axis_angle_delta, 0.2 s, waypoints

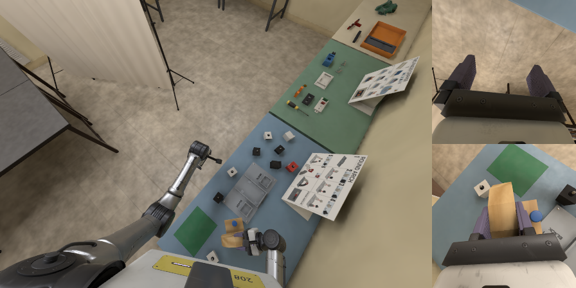R 66 -127 989, -25 74 -63, 95 32 0, 40. L 431 123 984, 1 -2 -100, -93 37 -2, 94. Base. Head 10 68. Camera 216 10 1803, 37 7 -93, 17 -98 0

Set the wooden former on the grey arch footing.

right position: 0.0 -0.1 0.1; rotation: -0.28 -0.27 -0.92 0.8; gripper: 3.0
left position: 0.0 0.0 0.0
base: 3.6 -2.1 2.1
head: 0.0 -0.2
